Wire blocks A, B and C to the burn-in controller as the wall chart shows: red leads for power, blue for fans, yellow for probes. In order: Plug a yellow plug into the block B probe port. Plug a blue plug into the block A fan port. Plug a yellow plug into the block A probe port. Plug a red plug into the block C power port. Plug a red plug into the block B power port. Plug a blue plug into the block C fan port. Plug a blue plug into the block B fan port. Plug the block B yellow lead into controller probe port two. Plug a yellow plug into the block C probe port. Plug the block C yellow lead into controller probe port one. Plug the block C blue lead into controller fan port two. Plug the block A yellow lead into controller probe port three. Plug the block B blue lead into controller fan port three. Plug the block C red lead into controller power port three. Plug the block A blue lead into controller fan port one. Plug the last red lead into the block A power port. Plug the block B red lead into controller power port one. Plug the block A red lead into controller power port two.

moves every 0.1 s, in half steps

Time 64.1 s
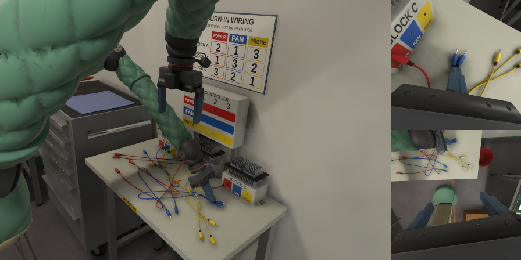C523 R493570432500600500580500440110e498470314 L529670474547583469445500416000e417549546

L497488497500500500522
L499476496
L503464491501498499500
L511458486500494497500
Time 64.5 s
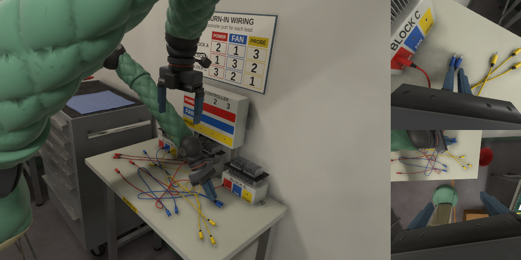C523 R493570432500600500580500440110e498470314 L529666473547583470445500416021e416546546

L518460479497492497500e518486481
L518472479e522498480
L515486481e517508486
L507494490500498500500e515518490
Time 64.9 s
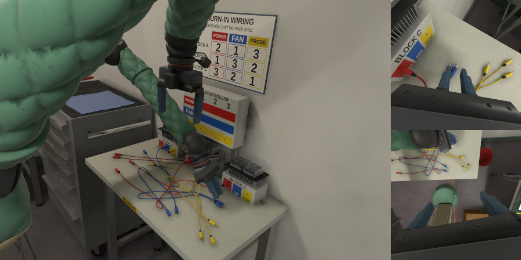C523 R493570432500600500580500440110e498470314 L534660469549582470448500414022e419542542

L501496496
hold
hold
hold
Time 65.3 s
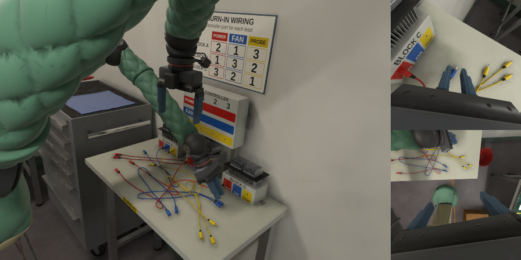C523 R493570432500600500580500440110e498469314 L534660469549582471449500414022e420542542

hold
hold
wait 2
L494496497
hold
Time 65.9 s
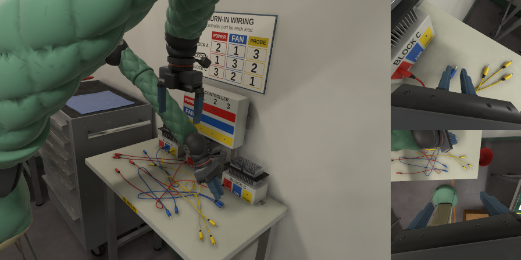C523 R493570432500600500580500440110e498469314 L534660468549582471449500414022e420542542

hold
L497498500
L499500499501502499507
L500504492501508499500
L501510484499514499500
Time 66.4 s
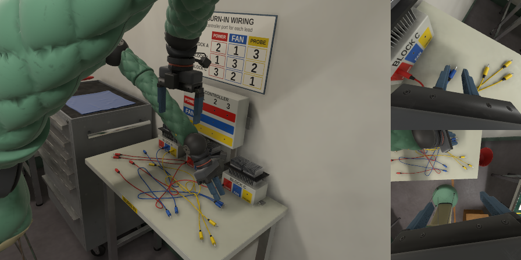C523 R493570432500600500580500440110e498469314 L535661468549582470447500415029e420543542

L501508487499512499500
L499500496500504500500
hold
hold
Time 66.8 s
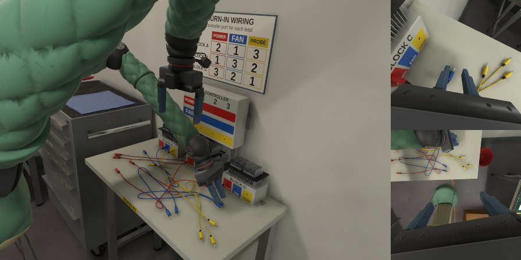C523 R493570432500600500580500440110e498469314 L535662466547582467443500418029e420546542

hold
hold
L509500506500494500500
L520504511500490497500
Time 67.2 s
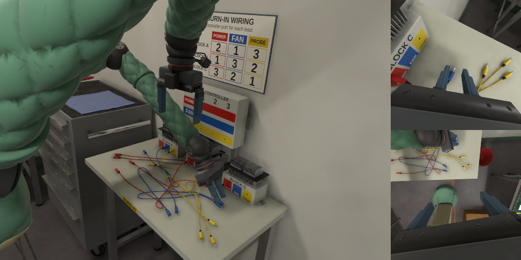C523 R493570432500600500580500440110e498469314 L535662466547582467443500418029e421546542

L526510511501492499500
L527518512500496500500
L521522510e514542491
L513522507e515540490
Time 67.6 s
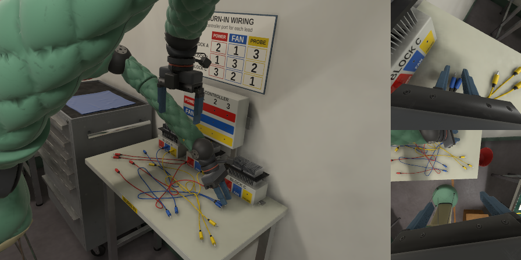C523 R493570432500600500580500440110e498469314 L542666469549582469447500415029e424550539

L506518503e513538493
L500514500e506532497
L491504494e506524497
L487500490
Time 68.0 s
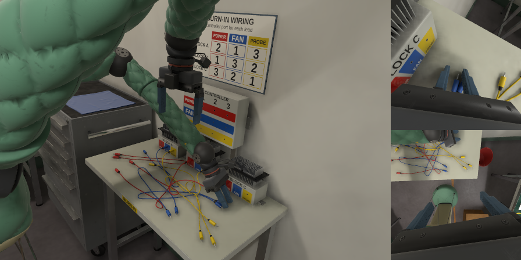C523 R493570432500600500580500440110e498470314 L543670469549582469447500415029e425553538

L484496487
L484498487501500499495
L489496495
L494496503500500500491
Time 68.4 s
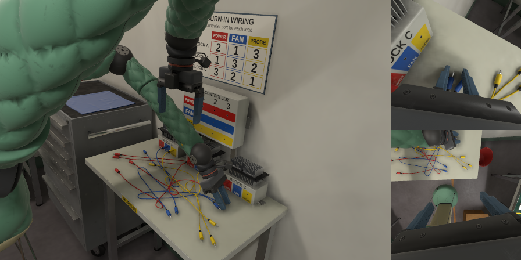C523 R493570432500600500580500440110e498469314 L541670468549582470447501415024e425550538

L494498509
L493498510
L487496513
L482496513
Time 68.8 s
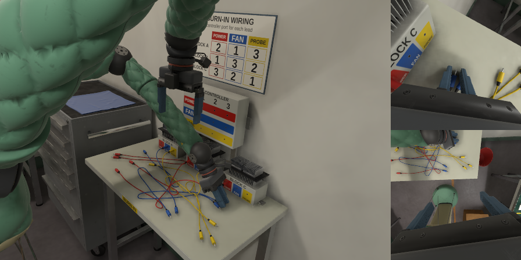C523 R493570432500600500580500440110e498469314 L540670470549582470447500415020e424551540

L479496513
L479496510
L483498509
L487498504
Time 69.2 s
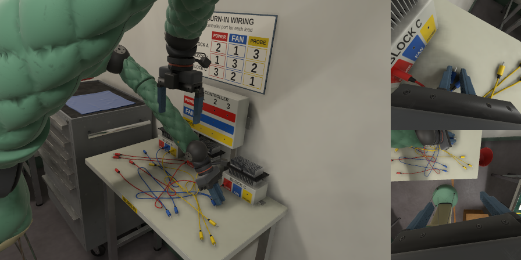C523 R493570432500600500580500440110e498469314 L536670473549582470447500415020e421550542

hold
hold
hold
hold
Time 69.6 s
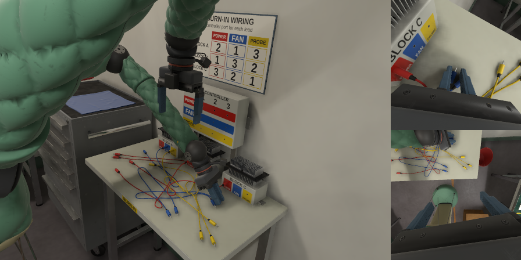C523 R493570432500600500580500440110e498469314 L536670473549582470447500415020e421550543

L494498500500500500518
L492498500
L490498502
L490498502501500499491
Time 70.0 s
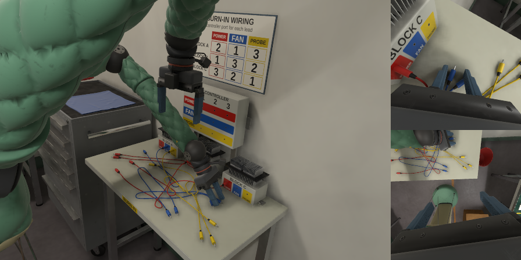C523 R493570432500600500580500440110e498469314 L535670473549582469447500415038e420550543

L494498503
L497498506
L496498507
L493498507
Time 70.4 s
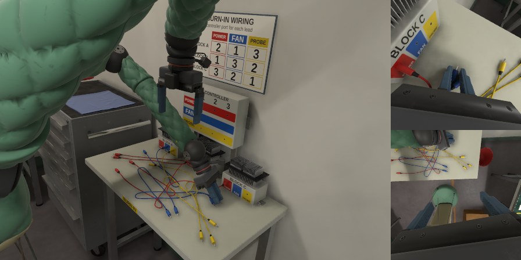C523 R493570432500600500580500440110e498469314 L535670474549582470447500415019e419550544

L489498509
L487498507
L490498504
hold
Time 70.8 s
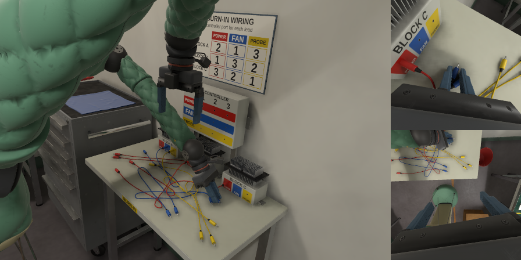C523 R493570432500600500580500440110e498469314 L533670476549581470447500415019e418550545

hold
hold
L493498504
L490498507500500500482e497508503
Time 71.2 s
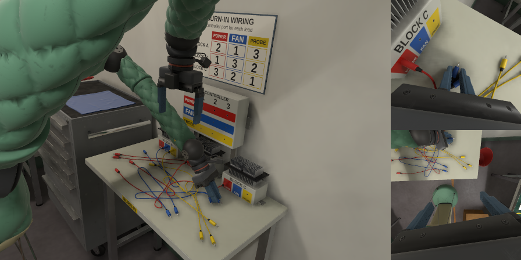C523 R493570432500600500580500440110e498469314 L533670476549582470447500415019e418550545

L490498504e500508500
L493498502e504516499
Le503518500
hold
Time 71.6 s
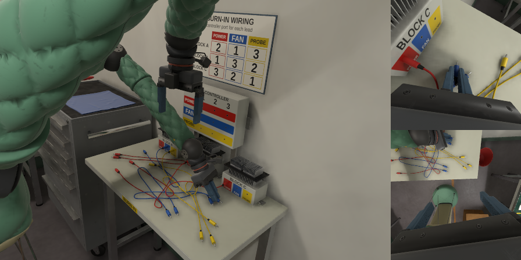C523 R493570432500600500580500440110e498470314 L533670477549582470447500415011e417549545

hold
hold
L493476493500496500500
L490458487500490500500
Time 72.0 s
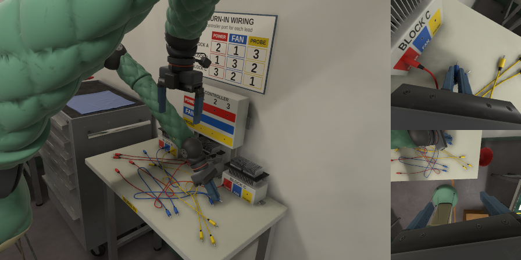C523 R493570432500600500580500440110e498470314 L532667477550582471449500414011e417547545

L487462482500480500500e500494500
L484476476500474497500e486534517
L483486478499470496500e482562524
L487488479499464496500
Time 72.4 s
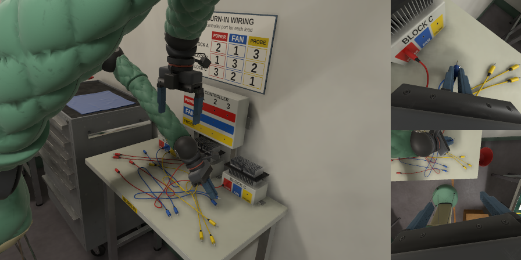C523 R493570432500600500580500440110e498470314 L530663472555581479464500407011e414551548

L491484480499452496500
L497488480500446494500
L504488487501444493500
L511490494501444493500
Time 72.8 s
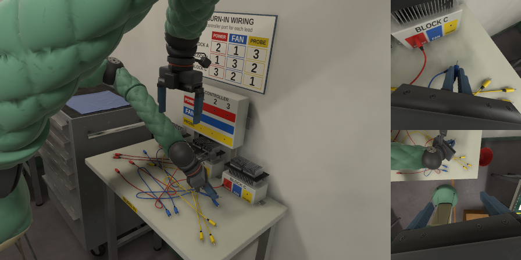C523 R493570432500600500580500440110e498470313 L530661469561579501501500400011e414565549

L517494503500442494500e545526460
Re510502515 L526496511500442494500e553516451
L534496519503444494500
L539506526504448496500
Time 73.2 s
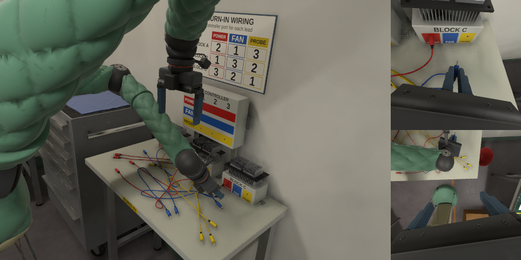C523 R493570432500600500580500440110e498470314 L536661472558576530546500411011e422570541

L544500532504452496500
L537508531503462497500
L531510525501474499500
L519506518501488499500
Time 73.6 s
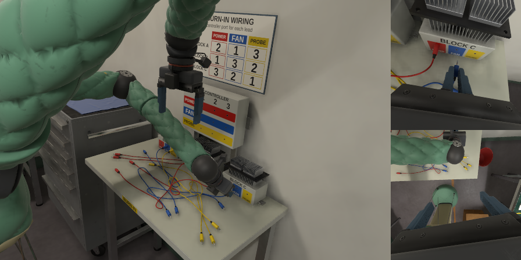C523 R493570432500600500580500440110e498469314 L544663478550575544566500425011e430574534

L507502507
L501498504500498500500
hold
hold
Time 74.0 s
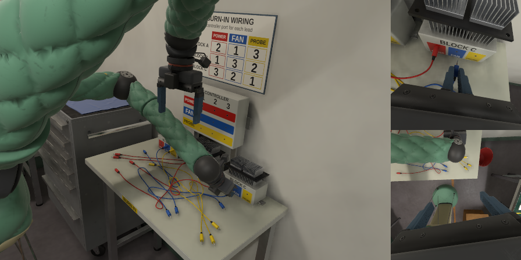C523 R493570432500600500580500440110e498469314 L545663479549574545567500426011e430575532

hold
hold
L500498511500502497500
L505498521
L509498523
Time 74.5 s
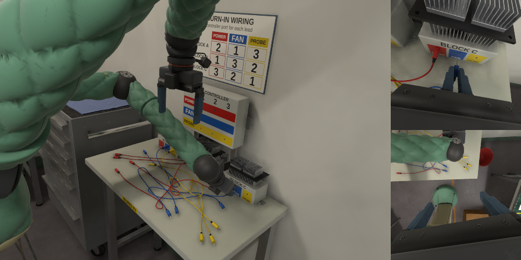C523 R493570432500600500580500440110e498469314 L546663481550574545566500425011e429575534

L510498515
L510496510
L510496510
L509496508
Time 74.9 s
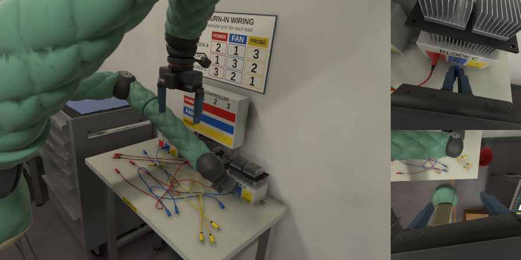C523 R493570432500600500580500440110e498470314 L549663484550574545566500425011e430575533

L507496510
L509496511
L509498511
hold
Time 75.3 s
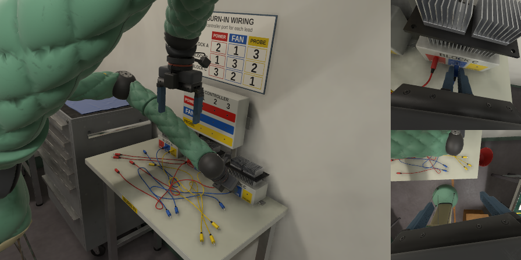C523 R493570432500600500580500440110e498470314 L550663485550574545567500425011e430575533

hold
hold
hold
L497498500
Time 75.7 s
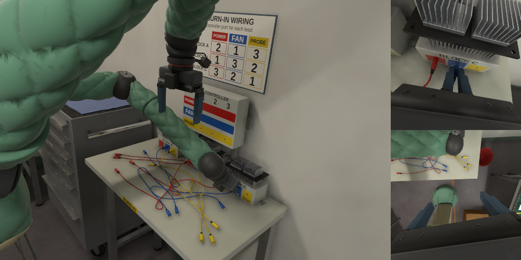C523 R493570432500600500580500440110e498470314 L550663485550574545567500425011e430575533

L501498501
L506498506
L509498508
L510498510
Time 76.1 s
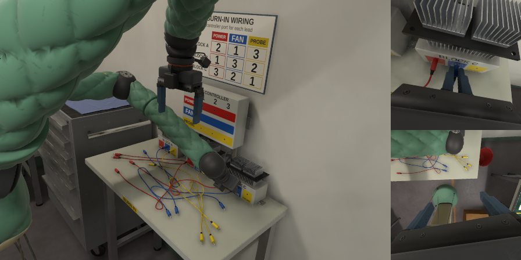C523 R493569432500600500580500440110e498470314 L550663486550574545567500426011e430575533

L513498513
L514498514
L510498510
hold
hold
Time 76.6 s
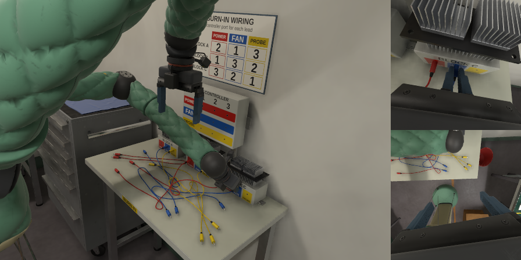C523 R493570432500600500580500440110e498470314 L551663486549575544567500425011e430575533

hold
L504498504
L499498501
L497498500
L496498499
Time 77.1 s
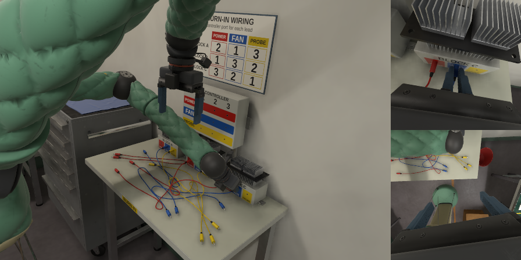C523 R494570432500600500580500440110e498470314 L551663486550574545567500425011e430575533

hold
L497498497
hold
hold
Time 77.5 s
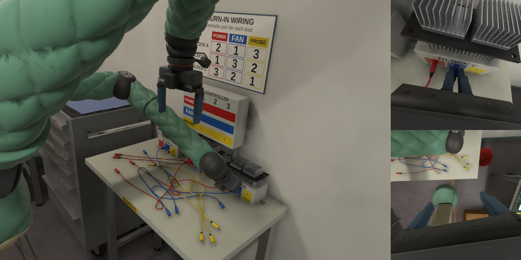C523 R493570432500600500580500440110e498469314 L551663486550574545567500425011e430575533

L496498499500500500510
L496498499500500500509
hold
L497496500
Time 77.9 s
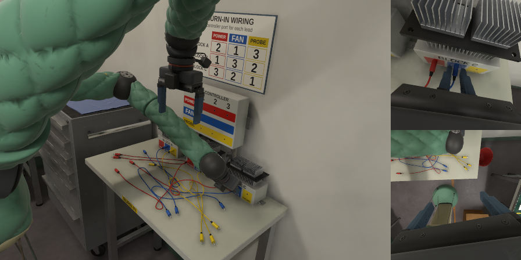C523 R493570432500600500580500440110e498470314 L551663486550574545567500425020e430575533

hold
hold
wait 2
L499496501
hold
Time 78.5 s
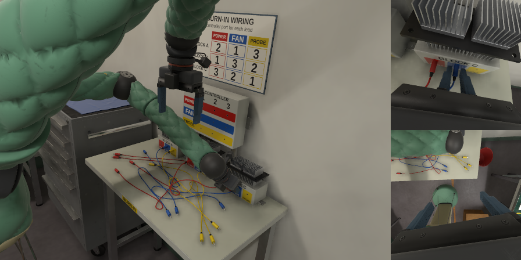C523 R493570432500600500580500440110e498469314 L551663486550574545567500425020e430575533

hold
hold
L487476490
L474456481500502500500
L460446469500512500500
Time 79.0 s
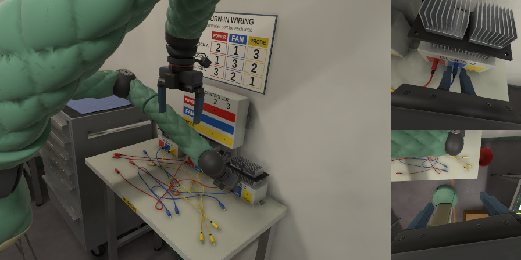C523 R493570432500600500580500440110e498469314 L549659484551574545566500425020e429572534

L446448464499526501500
L442462465497540503500
L442478471497550503500
L442492474499554504500
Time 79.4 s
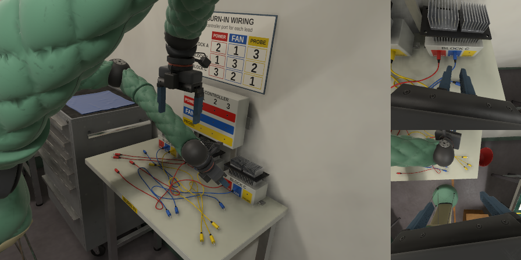C523 R493570432500600500580500440110e498469314 L537651477560575529544500410020e420564544

L443494475499556504500
L444496474499556504500
L443498475499556504500
L443498475499556504500
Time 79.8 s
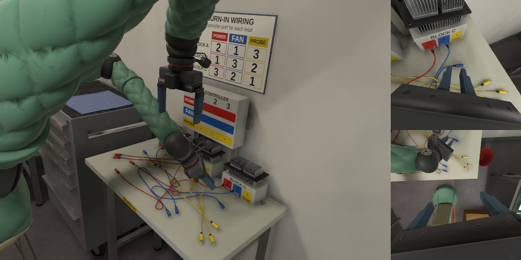C523 R493570432500600500580500440110e498470314 L526651472564577503504500400020e409558553

L442500477499556504500
L442502480499556504500
L440504478500556506500
L442504480501556504500e511400474
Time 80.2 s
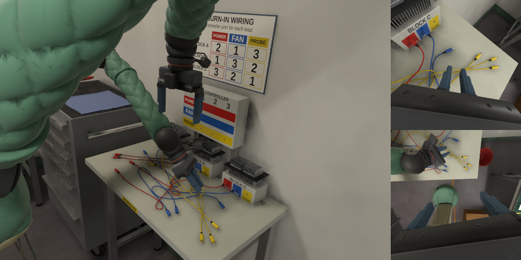C523 R493570432500600500580500440110e498470314 L514652467557579478464500407020e403547556

L443506478501554504500
L454506484501542504500
L466504489500530503500
L469506489500522503500e553406420
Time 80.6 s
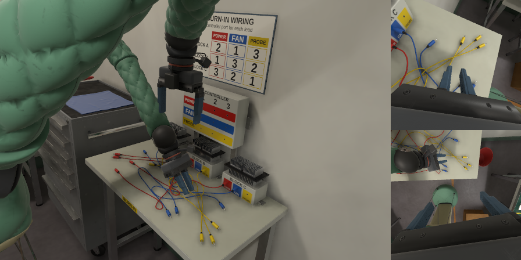C523 R493570432500600500580500440110e498470313 L505653463546580462437500422020e408525547

L474506492500518500500e568396393
L482502496501518499500e577388369
L474504495503520500500e568410382
L467508491503522503500e546454424
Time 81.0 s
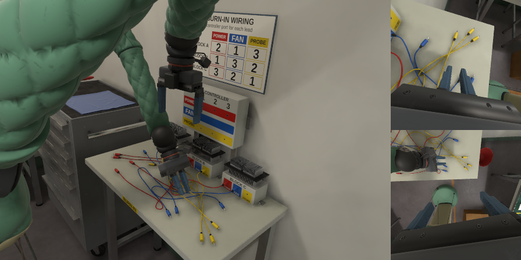C523 R493570432500600500580500440110e498470314 L500654463541580457427501432020e417507530

L472510492501520504500e524494470
L476510496500520503500e518506484
L477510497501518501500e514512491
L479516496501516501500e514518497
